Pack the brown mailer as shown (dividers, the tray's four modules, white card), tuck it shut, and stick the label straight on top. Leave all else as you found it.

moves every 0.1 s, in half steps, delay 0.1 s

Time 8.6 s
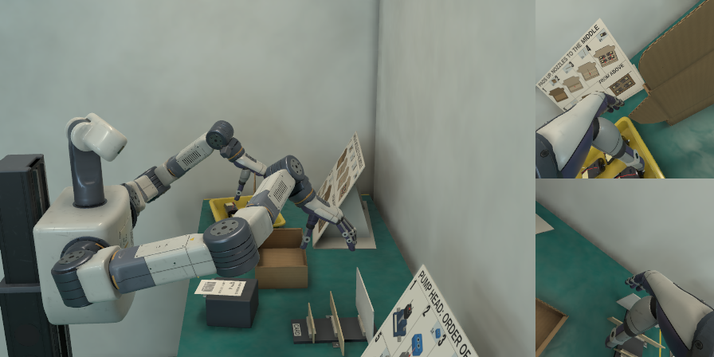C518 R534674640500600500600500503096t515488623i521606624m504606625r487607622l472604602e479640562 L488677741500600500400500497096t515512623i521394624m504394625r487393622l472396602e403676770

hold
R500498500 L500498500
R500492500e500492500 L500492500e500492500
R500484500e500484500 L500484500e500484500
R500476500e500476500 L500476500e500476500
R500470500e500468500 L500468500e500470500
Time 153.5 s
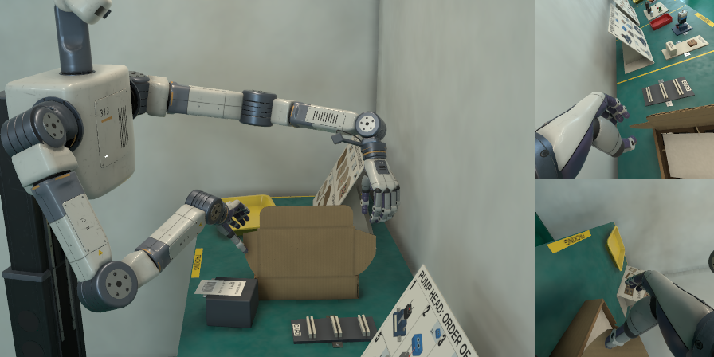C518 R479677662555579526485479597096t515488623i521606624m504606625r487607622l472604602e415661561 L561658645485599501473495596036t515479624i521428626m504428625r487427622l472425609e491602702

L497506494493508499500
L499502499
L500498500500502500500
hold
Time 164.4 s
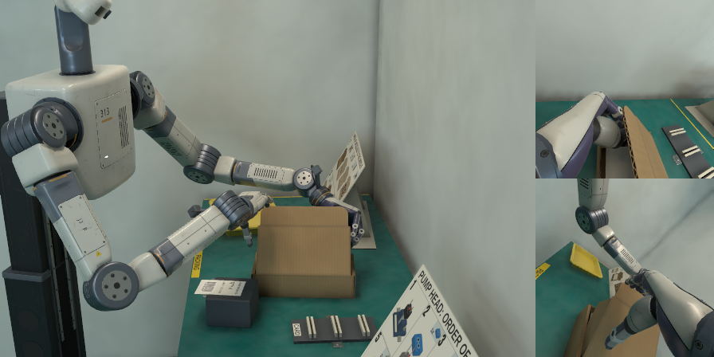C518 R490665653520582553519444580096t515487623i521606624m504606625r487607622l472604602e417659558 L552682666501560420400497497000t516461624i521450626m505448625r487447621l472451609e449647730

R581570460544512532500
R573574472541512527500
R555568485532510519500
R531552502517506511500
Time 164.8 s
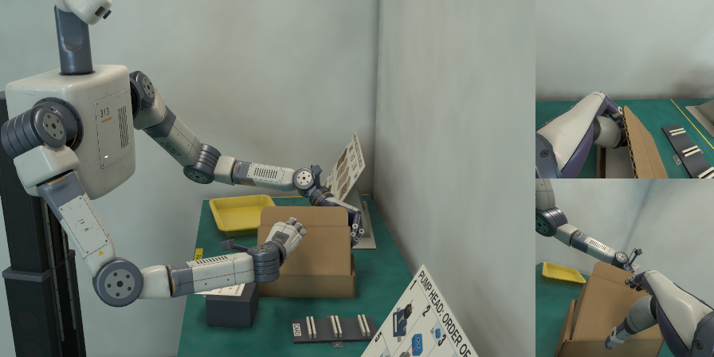C518 R507679644507564576541428556096t515487623i521606624m504606625r487607622l472604602e420660567 L552682666501560420400497497000t516461624i521450626m505448625r487447621l472451609e449647730

R512536517507504504500e519490521
R502526521e516492504
R501524520e514492502
R502520515e514494502
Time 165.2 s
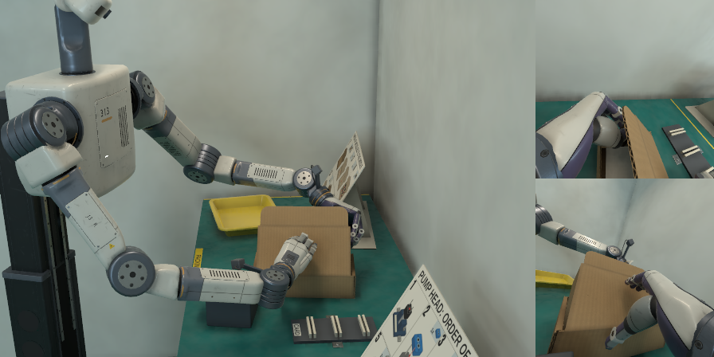C518 R511688647507557582546426548096t515487623i521606624m504606625r487607622l472604602e425657574 L551682666501560420400497497000t516461624i521450626m505448625r487447621l472451609e449647730

R500512508e508496500
R500504503e504498498
R500500500
R500500500
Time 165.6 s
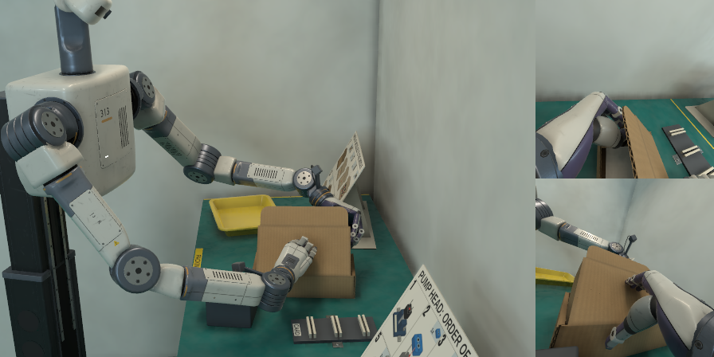C518 R511690649507558581546426549096t515487623i521606624m504606625r487607622l472604602e426657574 L552682666501560420400497497000t516461624i521450626m505448625r487447621l472451609e449647730

hold
Lt501476489i497523488r501502500
hold
hold
L500500500500500500500
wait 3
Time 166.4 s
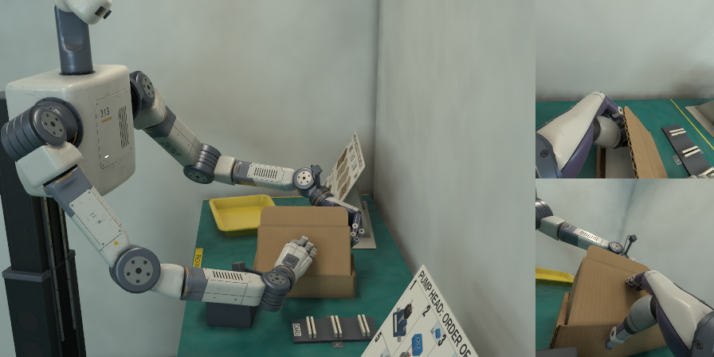C518 R511690649507558581546426549096t515487623i521606624m504606625r487607622l472604602e426657574 L552682666501560420400497497000t516461624i522450626m505448625r488447621l472451609e449647730

L500500500
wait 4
Lt500487496i498512495m500502499
Lt500499500i500501500m500501500r500501500
Lt500502500i500498500m500498500r500498500l500498500
Lt500504500i501496500m500496500r500496500l499496500
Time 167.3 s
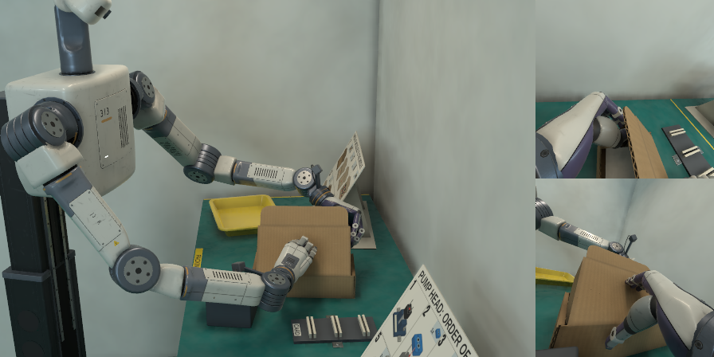C518 R511690649507558581546426548096t515487623i521606624m504606625r487607622l472604602e426657574 L552682666501560420400497497000t516463624i521448626m505447625r488447622l472451609e449647730

Lt500510500i500488500m500494499r500491500l499488500
Lt499512500i500483499m500486501r500491500l499485501
Lt499507500i500486499m500486500r500492499
Li500494499m500491500r500493500l501491500
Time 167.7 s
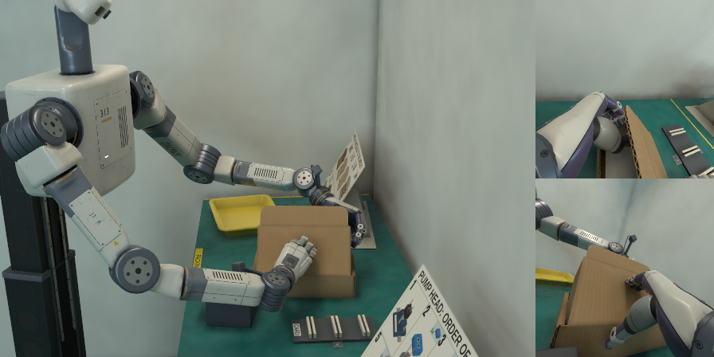C518 R511690649507558581546426548096t515487623i521606624m504607625r487607622l472604602e426657574 L552682666501560420400497497025t515474624i521433625m505434625r488437621l471436609e449647730

Lt500499500i499500500m499499500r500496500l501495500
hold
L499494510
L498486528i500501500m500501500
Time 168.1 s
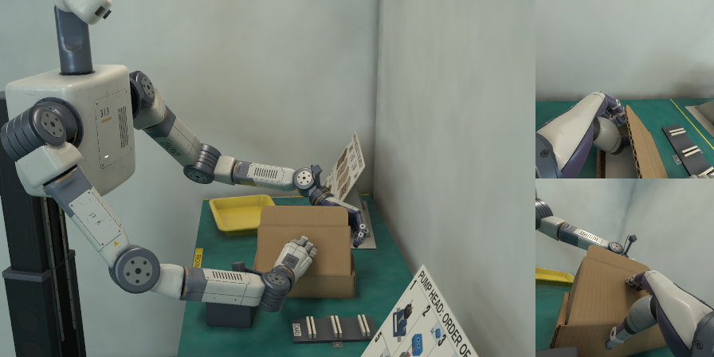C518 R511690649507557581546426548096t515487623i521606624m504607625r487607622l472604602e426657574 L551682667501560420400497497025t515473624i521433625m504433625r488433621l472432609e449647731

L499478540
L499470543
L500468541
L502468542
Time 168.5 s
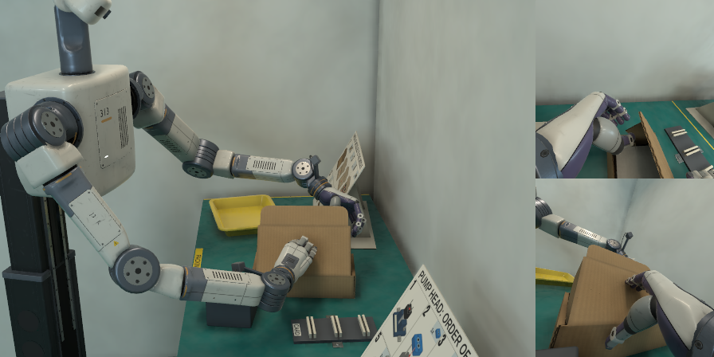C518 R511690649507557582546426548096t515487623i521606624m504607625r487607622l472604602e426657574 L551676676501560420400497497024t515473624i521434625m504433625r488433621l472432609e447643736

L500476533
Rm500499501 L499490516
L500498503
hold
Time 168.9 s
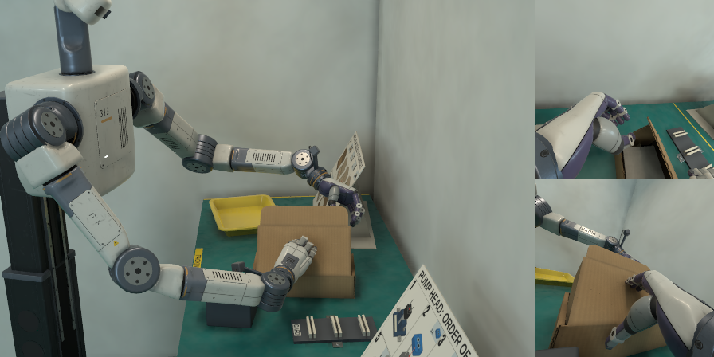C518 R511690649507557582546426548096t515487623i521606624m504607626r487607622l472604602e426657574 L551673680501560420400497497024t515473624i521434625m504433625r488433621l472432609e447641739

hold
R502506510483498503500m500499500 L501476501511522502500t500495500i500504500m500505500r499504500l500506500
R501508517468498505500 L497452503524546503500
R502510518463498504500 L485456510527552500500i500504500m500505500r500504500l500506500
R501512517463498504500 L468476520527552498500t500496500i500504500m500506500r500505500l500506500
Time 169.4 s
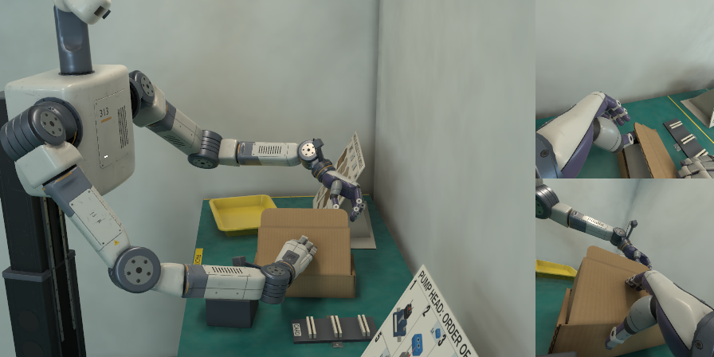C518 R511691650506566575547432557096t515487623i521606624m504607625r487607622l472604602e427656571 L550668680487567427401495513018t515470624i521436625m504437626r487436621l472436609e453637739

R501516517463500504500m499494501 L453488524525552496500t501497501i500502501m500505500l500506500
R499520518462500506500m498491502 L443498526525554496500t503497501i500501500m500506500r500505500l501506500
R499524518462500506500m497489503 L444500525524554492500t504497501m500506500r500505500l501506500
R499530518461498507500m497488503e546460491 L446506523524554489500t501494500m501506500r500505500
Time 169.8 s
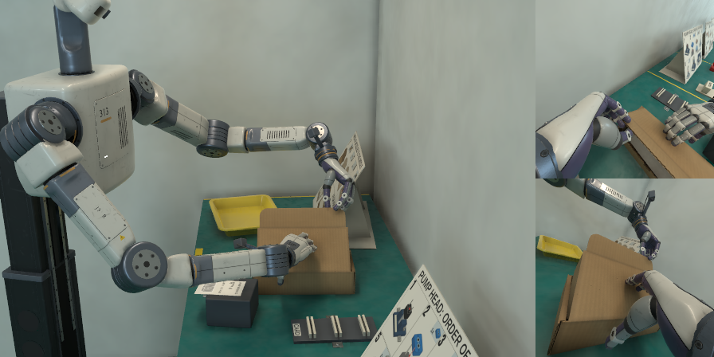C518 R512692653505584554548450573096t515487623i521606624m506612623r487607622l472604602e433650565 L538665687463582456416491553008t514464625i521438626m503444626r487441621l472444610e457629742

R499532516459498509500m497488504 L450512522524554486500t501494500m501505500r500505500
R505518510465500506500m498489503 L453520524522552485500t500497499i500502499m500501499r500505500
R503510503477500504500 L453524519521552484500t501488496i500509498m500505498
R501506499489500503500 L454530517519552482500t502478490i499515496m500507497
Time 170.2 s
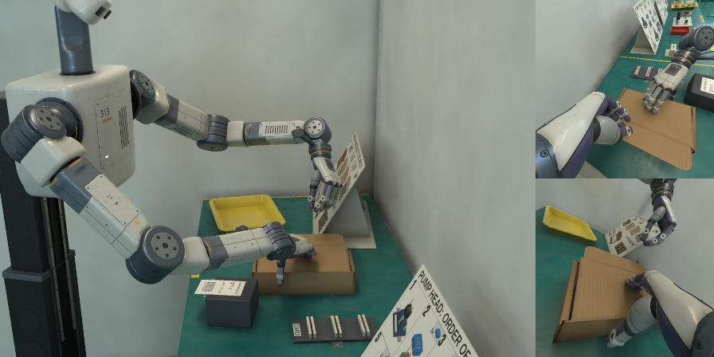C518 R512697655503595532548471583096t515488623i521606624m504606626r487607622l472604602e441643565 L527669694461591487442487580000t515458624i521438625m504448625r487448622l473447610e456626746

L457538517516552480500t504472485i499517494m501509496
L460546517513552480500t503479489i499512495m501507496
Rm500494501 L460550517510552477500t501490495i500508497m501503498
L460550517509550476500t500499499i500503499m500501500
